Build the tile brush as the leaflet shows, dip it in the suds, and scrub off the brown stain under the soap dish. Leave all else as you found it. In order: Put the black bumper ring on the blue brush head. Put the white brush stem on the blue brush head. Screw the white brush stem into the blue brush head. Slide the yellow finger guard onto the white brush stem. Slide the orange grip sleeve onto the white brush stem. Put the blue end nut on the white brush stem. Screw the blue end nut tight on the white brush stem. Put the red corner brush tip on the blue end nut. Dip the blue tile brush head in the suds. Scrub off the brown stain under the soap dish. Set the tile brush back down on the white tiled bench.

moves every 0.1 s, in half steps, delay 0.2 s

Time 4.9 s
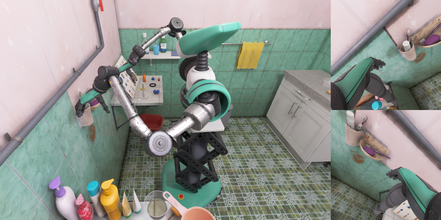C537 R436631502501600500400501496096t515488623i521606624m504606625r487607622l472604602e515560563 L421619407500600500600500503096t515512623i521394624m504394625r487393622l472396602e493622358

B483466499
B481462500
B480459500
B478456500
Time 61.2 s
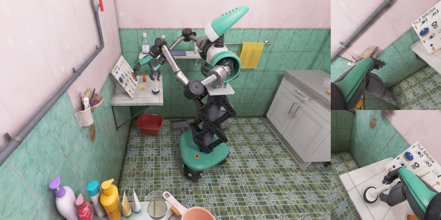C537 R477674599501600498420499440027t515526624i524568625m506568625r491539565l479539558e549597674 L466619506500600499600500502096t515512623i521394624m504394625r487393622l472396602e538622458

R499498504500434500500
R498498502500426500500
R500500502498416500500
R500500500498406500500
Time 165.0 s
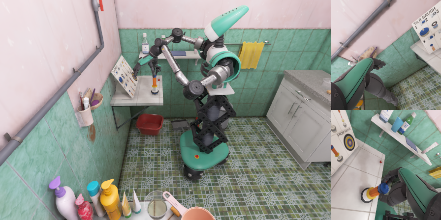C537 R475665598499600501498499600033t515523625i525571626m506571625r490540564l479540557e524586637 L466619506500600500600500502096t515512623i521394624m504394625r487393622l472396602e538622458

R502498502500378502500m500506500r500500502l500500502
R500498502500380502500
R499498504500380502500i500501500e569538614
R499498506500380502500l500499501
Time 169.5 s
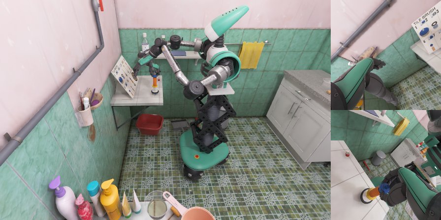C537 R475664597501600502588498547027t515527624i524569625m507570624r491540560l479540554e519602629 L466619507500600499600500502096t515512623i521394624m504394625r487393622l472396602e538622458

Rt501512497i498494499m499494499r499501497l500500498
R500504500t501505499i499497499m500497499l500501498
R500508500t501504499i499498499r500501499
R500510500500526500500t501507498i500497499r500502500
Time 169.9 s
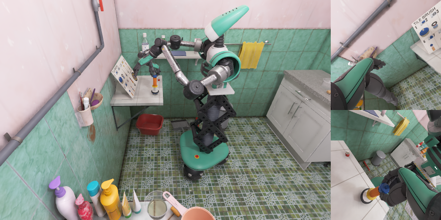C537 R475664598501600502588498547029t515526624i524570625m506570625r490541557l479540552e519602629 L466619507500600499600500502096t515512623i521394624m504394625r487393622l472396602e538622458

R500508502500572500500t502514497i499494499m500494499e504514516
R501504506500608500500t502523493i499490498m500490497l500500501e506516538
R501504506500622500500t504534487i498484496m499484494
R501502506500624500500t503532488l500501500e527508584
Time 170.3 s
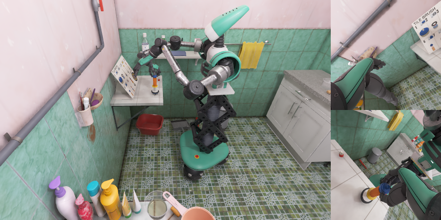C537 R475665597501600502600499508028t515526624i524569625m506570625r490543557l478541551e519604632 L466619506500600499600500502096t515512623i521394624m504394625r487393622l472396602e538622458

R501502506500624498500m499483494l500500499
R501502504498624498500t503528490i498485496m500484495r500500499e553494607
R501500504498624500500t503526491i498487497m500486496
R501500504498624500500t503522493i499489498m500488497e575486606
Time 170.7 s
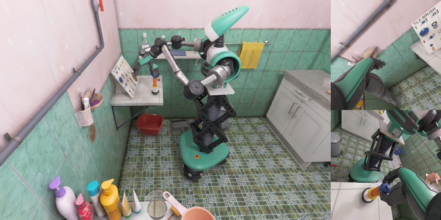C537 R475666598502600501571499430027t515527624i524568625m506570625r490543557l478542551e526605650 L466619507500600499600500502096t515512623i521394624m504394625r487393622l472396602e538622458

R503500503498624500500t503519495i499491498m500490497
R502500502498618500500t502516496i499493498m500491497r500501500e579476578
R503500497498610500500t502513497i499494499m500493498
R503500497498600500500t502511497i499496499m500494498
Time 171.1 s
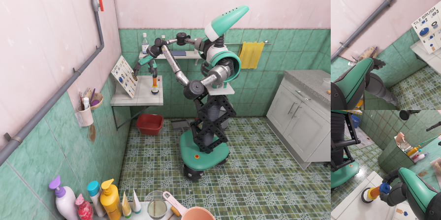C537 R475666598502600500505500400028t515526624i524568625m506570625r490543556l478541551e541601668 L466619507500600499600500502096t515512623i521394624m504394625r487393622l472396602e538622458

R503500495496588501500t502510497e538468522
R501500496498576502500t501512497i499495499
R501500496498570500500t501516496i499493498m500492498e513478503
R502500498500572500500t502522494i499490498m500490497e508506506
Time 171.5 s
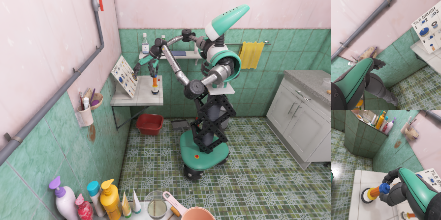C537 R476666598501600498442499419029t516525624i523569625m506570625r490543556l478541551e549595674 L466619507500600499600500502096t515512623i521394624m504394625r487393622l472396602e538623458

R502500498500578500500t502523493i499490497m500489496e500532508
R500500500500582500500e488540501
R498500500500592500500t502520494e470532484 Le498502502
R497500497500606500500
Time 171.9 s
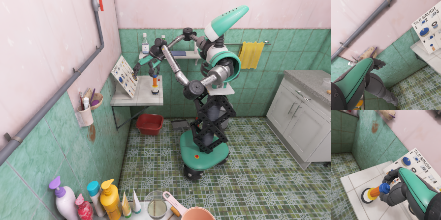C537 R476666598500600498407499464028t515526624i524568625m507570625r490543556l478541551e549598675 L466619507500600499600500502096t515512623i521394624m504394625r487393622l472396602e538622458

R499500494500618500500t502519495i499492498m499490497
R499502494500622500500e415494415
R499502496502624498500t502518495e419488404 Le502496498
R499502496502624498500m500491497e426490398
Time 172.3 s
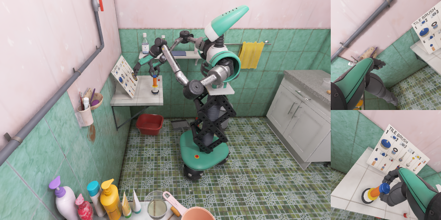C537 R476666597498600498405499530028t515526624i524568625m506570625r490543556l478541551e537600664 L466619507500600499600500502096t515512623i521394624m504394625r487393622l472396602e538623459

R500502498501624496500e436502398
R502506498501622496500e448486397
R502506498501622494500e462460396 Le498504502
R502504498501622496500e474460401 Le498500502
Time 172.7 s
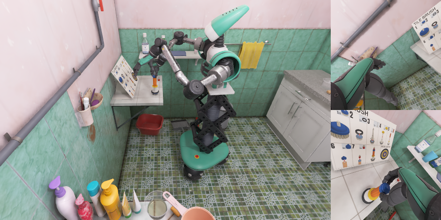C537 R475666597497600500470499595028t515526624i524568625m506570625r490543556l478541551e524598645 L466619507500600499600500502096t515512623i521394624m504394625r487393622l472396602e538622458

R502504498499598496500e484478430
R502504498500552498500t502520494m500490497
hold
hold
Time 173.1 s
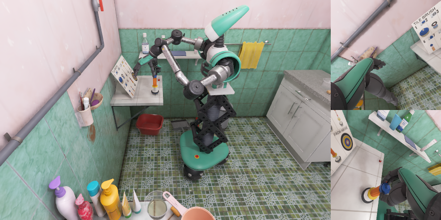C537 R475666597498600502533498594028t515526624i524568625m506570625r490543556l478541551e521592631 L466619506500600499600500502096t515512623i521394624m504394625r487393622l472396602e538622458

hold
hold
R502502498t502515496i499494499m499492498
R502498498498492498500t501505499i500498499m500497499
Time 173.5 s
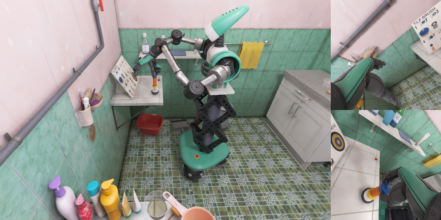C537 R475666597498600503535498594028t515526624i524568625m507570625r490543556l478541551e521592630 L466619507500600499600500502096t515512623i521394624m504394625r487393622l472396602e538622458

R502498498498452498500t500499500i500501500m500501500
R501498496500408498500t500499500i500501500e518468535
R503498497500384500500t499499500i500502500m500502500
R503496497500380502500t499498500i500502500m500502500e535464566
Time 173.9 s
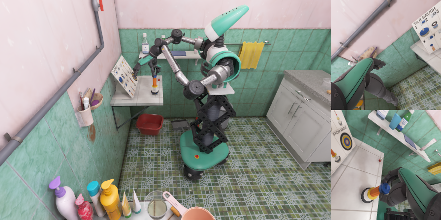C537 R475666597499600502494498600032t516524624i524570625m506571625r490543556l478541551e522589634 L466619507500600499600500502096t515512623i521394624m504394625r487393622l472396602e538622458

R504496499500378502500t499494500i500505500m500506500r500499501l500499501
R502496500500378502500t499489500i500508500m500508500r500500503e553480589
R502496502500378500500t500492500m500506500r500499504l501498505e561512605
R503496503500378500500r500497505l501499504
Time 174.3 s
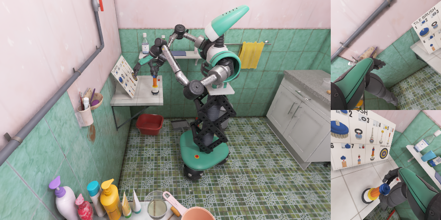C537 R475665597498600500421498561046t515516624i524577625m506578625r490543558l478540552e531584649 L466619507500600500600500502096t515512623i521394624m504394625r487393622l472396602e538622458

R501498506500380502500r500498506l501498504e576552608
R499498506498382502500l501500504
R499500506498396502500
R499498504498412500500r500500502l500500503
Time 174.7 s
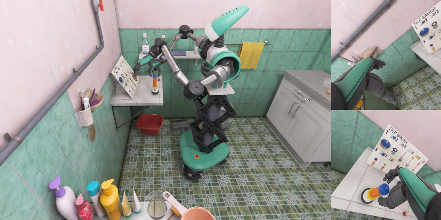C537 R476665597500600499402500482050t515514624i524579625m506580625r490541564l479539558e544591669 L466619507500600499600500502096t515512623i521394624m504394625r487393622l472396602e538623458

R499498504498420500500e522504517
R497496505498424500500l500500501e511518512
R495496505498426500500e500544510
R497500507498428498500e493560506 Le500502500
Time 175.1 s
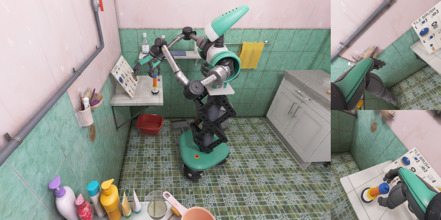C537 R476665597500600499423499437050t515514624i524579625m506580625r490540566l479539560e550594674 L466619507500600499600500502096t515512623i521394624m504394625r487393622l472396602e538622458

R497500507500420500500e483568496
R499500506500408500500e465566479
R500502502500396498500
R500502500500386498500
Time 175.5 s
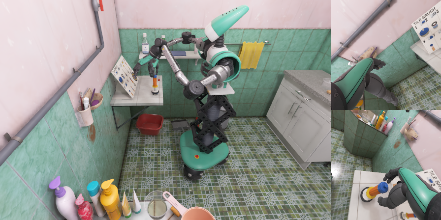C537 R476665598501600499478499403050t515514624i524579625m506580625r490540566l479539560e546607673 L466619507500600499600500502096t515512623i521394624m504394625r487393622l472396602e538623458

R498500498500380500500
R498500498500378500500e419508404
R500500498500376498500e422494391
R500498498502376498500
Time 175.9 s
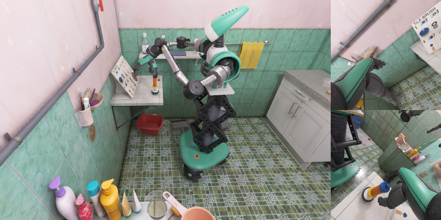C537 R475665598501600499548499412050t515514624i524579625m506580625r490540566l479539560e532612659 L466619507500600499600500502096t515512623i521394624m504394625r487393622l472396602e538623459

R500498498502378500500e447488391
R499498496502378502500
R499496496502378502500e473466416
R499498496505376503500e480448431
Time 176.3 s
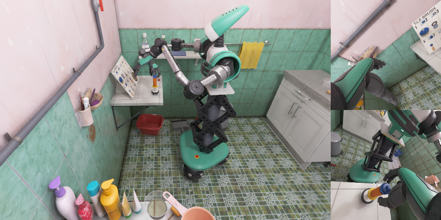C537 R475665597502600499598498479050t515514624i524579625m506580625r490540566l479539560e521610638 L466619507500600499600500502096t515512623i521394624m504394625r487393622l472396602e538622458

R498494498505394503500
R498496500504438501500
R498496502e500486492
hold
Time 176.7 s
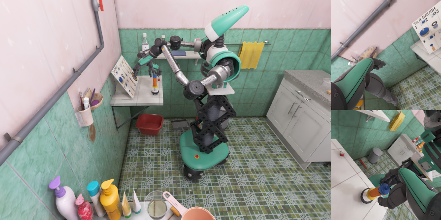C537 R475664597501600502589498546050t515514624i524579625m506580625r490540566l479539560e519603629 L466619506500600499600500502096t515512623i521394624m504394625r487393622l472396602e538623458

hold
hold
hold
R502500500t500505500i500496500m500496500
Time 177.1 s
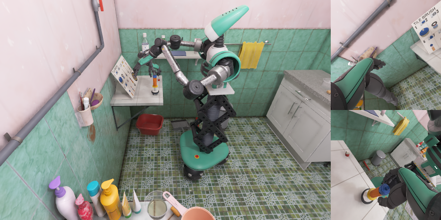C537 R475664597501600502589498546050t515514624i524579625m506580625r490540566l479539560e519602629 L466619507500600499600500502096t515512623i521394624m504394625r487393622l472396602e538623459

R504500499t500510500i500490500m500490500
R504500499t500511500i500489500m500489500
Rt500510499i499496500m500496499r500500499l500500499
Rt500499500m500499500r500500501l501500500
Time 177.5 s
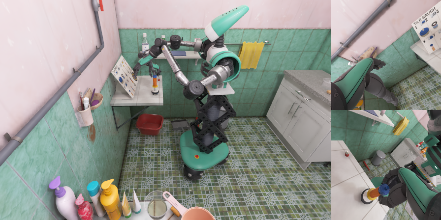C537 R475664597501600502589498546034t515522624i524571625m506571625r490540566l479539560e519602629 L466619507500600499600500502096t515512623i521394624m504394625r487393622l472396602e538623458

Rt500505499i499498500m500497499r499500500
Rt502521494i499488497m499487496r500500498l500500498
Rt504538485i498480494m499481493r500500497l500500497
Rt504540482i498480493m499480491r500500497
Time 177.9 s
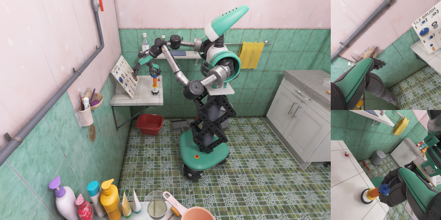C537 R475664597501600502589498546029t515525624i523568625m506570625r490540565l479539559e519602629 L466619507500600499600500502096t515512623i521394624m504394625r487393622l472396602e538623458

Rt503535485i498481494m500481493r500500497l501501497
Rt502527491i498485496m500485495r500500497
Rt501519495i498489498m500489497r500500497l501501498
Rt501515496i498492498m500491497r500500497l500500498
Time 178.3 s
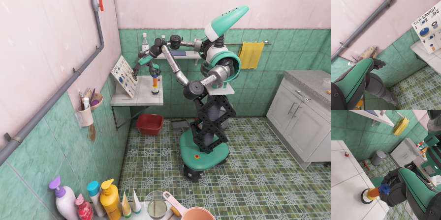C537 R475664597501600502589498546027t516526624i524567625m506569625r490540561l479540555e519602629 L466619507500600499600500502096t515512623i521394624m504394625r487393622l472396602e538623458

R500502500t500508498i499495499m500495499l500500498
R500506500t500506499i499497499m500496499r500501497l500500498
R502508502500524500500t500505499i499498499m500497499l500501498
R502508502500570500500t500509498i499497499m500496499
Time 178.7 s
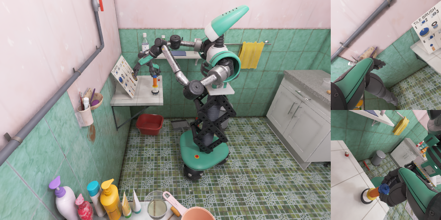C537 R475665597501600502589498545029t515524624i524567625m506569625r490541558l479540553e519602629 L466619507500600499600500502096t515512623i521394624m504394625r487393622l472396602e538623458

R501508504500608500500t501514497i499495499m500494498r499501499e509520539
R499504506500622498500t502521494i499491498m500491497r499502499l500501500e515512558
R499502506500624498500t503524493i499489497m500489496
R499502504498624500500m500488496e539502598
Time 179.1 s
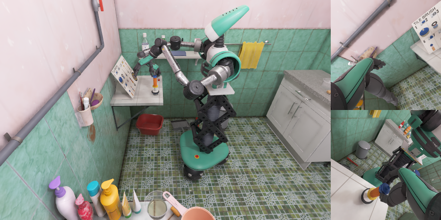C537 R475665597501600502599499486028t514525624i523567625m506569625r490542557l478541551e520605635 L466619506500600499600500502096t515512623i521394624m504394625r487393622l472396602e538623458

R501502504498624500500l500500499
R501502504498624500500t502522493m500489496e564490609
R500502502498624500500t502521494i498490498m500490497
R500500502498624500500t502519495i498491498
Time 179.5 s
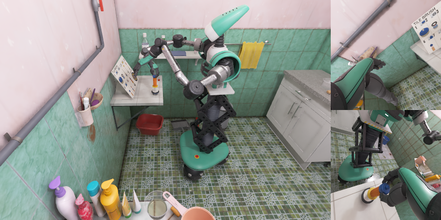C537 R476666597502600501555500416027t515525624i524567625m506568625r490543556l478542551e529604655 L466619507500600499600500502096t515512623i521394624m504394625r487393622l472396602e538623458

R502500502498618500500e577482579
R502500500498608500500t502517496i499492498m500491498
R502500498498598500500t502515496i499493498m500492497e554462537
R501500496496586501500t502514497m500493498
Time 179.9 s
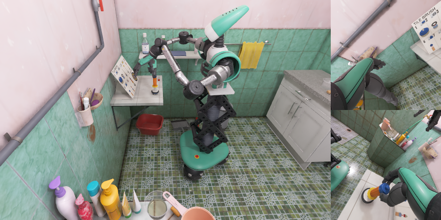C537 R476666598502600499469500405028t515525624i524567625m506569625r490543556l478542551e544600671 L466619507500600499600500502096t515512623i521394624m504394625r487393622l472396602e538623459

R501500496497576503500t502513497i499494499
R503500497498570500500m500494498e515476505
R503500497500572500500e507500505
R500500500502576500500e499528506
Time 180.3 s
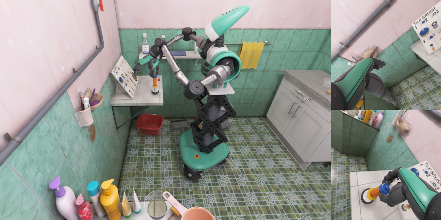C537 R476666597500600498429499430028t515525624i524568625m506569625r490543556l478542551e549593674 L466619507500600499600500502096t515512623i521394624m504394625r487393622l472396602e538623458

R498500500500582500500e488542503
R498500500500590500500e471536488
R498500498500604500500 Le502496498
R497502497500616500500t501512497
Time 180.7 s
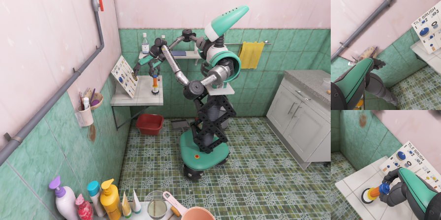C537 R476666597499600498401499487028t515525624i524568625m506569625r490543556l478542551e547599674 L466619507500600499600500502096t515512623i521394624m504394625r487393622l472396602e538623459

R499500496500622500500
R501504496502624498500e417496404
R502504498502624498500
R500504498501624496500t502514497i498493498m500493498e437504402
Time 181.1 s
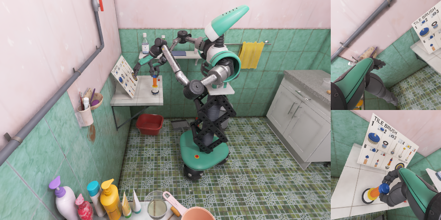C537 R476666597498600498418499557028t515525624i524567625m506569625r490543556l478542551e533599660 L466619507500600499600500502096t515512623i521394624m504394625r487393622l472396602e538622458

R502504498501622496500t502516496e448484397
R503506497501622494500i498493498e461462398
R504506499501622496500t502517496i499492498m500492498e472460402 Le500500500
R502504498499602496500t502518495e483474426
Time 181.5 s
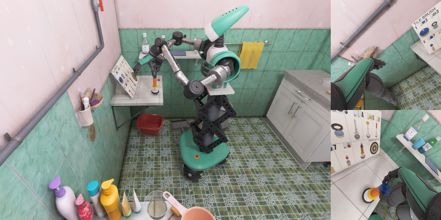C537 R475666597498600501489499599028t515525624i523567625m506568625r490543556l478542551e523596640 L466619507500600499600500502096t515512623i521394624m504394625r487393622l472396602e538622458

R502504498499556496500t502519495i499491497m500491497
R502504500499518496500
R502504500500502498500
Rt502520495i498490498
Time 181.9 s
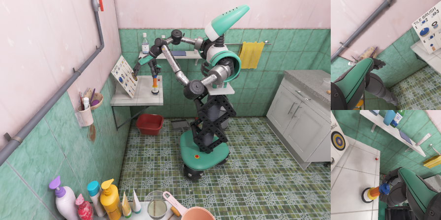C537 R475666597499600503535498594028t516525624i524567625m506568625r490543556l478542551e521592630 L466619507500600499600500502096t515512623i521394624m504394625r487393622l472396602e538622458

Rt501517496i499492499m500492498
R502502498t500506499i499497499m500497499
R502500500498496498500t500499500i500500499m500501500
R502498500498458498500t500499500i500501500
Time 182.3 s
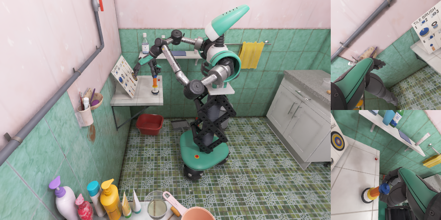C537 R475666597498600503534498594029t516524624i524568625m506569625r490543556l478542551e521592630 L466619506500600499600500502096t515512623i521394624m504394625r487393622l472396602e538622458

R502498498498412500500t500498500i500502500m500502500e519468537
R502498498500384500500t500498500i500502500m500502500
R503496497500378502500t500495500i500505500m500506500r500500501l500500501e535462562
R502494498500378502500t500492500i500508500m500508500r500498503l500499504
